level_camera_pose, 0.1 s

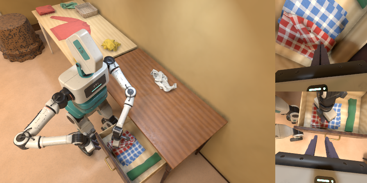R -241 1245 523, 29 93 22, 58 1 -81, 30. L -120 1454 608, -6 100 -4, -16 -5 -99, 2. Base. Camera 2118, 3 77 64, 100 -3 0
R440811381529593522558501419030 L470864402494600496484495401002 B500500500

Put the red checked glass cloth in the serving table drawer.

L470864402494600495484494401000
